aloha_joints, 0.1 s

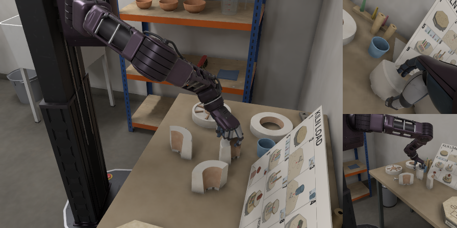R joints 79 46 -119 101 33 -68 119, 503 -243 79, 0 0 -100, 80 -61 0, 55, tips 13 5 105, 20 74 105, 5 73 105, -8 33 56, -17 33 50. Torso joints 761. Base. Camera 383 -1045 712, -6 83 -56, 100 6 -2
[1.375, 0.803, -2.085, 1.760, 0.570, -1.191, 2.083, 0.69, 0.013, 0.005, 0.105, 0.020, 0.074, 0.105, 0.005, 0.073, 0.105, -0.008, 0.033, 0.056, -0.017, 0.033, 0.050, 0.761, 0.000, 0.000, 0.000]

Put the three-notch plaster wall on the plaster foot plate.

[1.359, 0.797, -2.084, 1.745, 0.558, -1.182, 2.089, 0.69, 0.013, 0.005, 0.105, 0.020, 0.074, 0.105, 0.005, 0.073, 0.105, -0.008, 0.034, 0.056, -0.017, 0.033, 0.049, 0.761, 0.000, 0.000, 0.000]
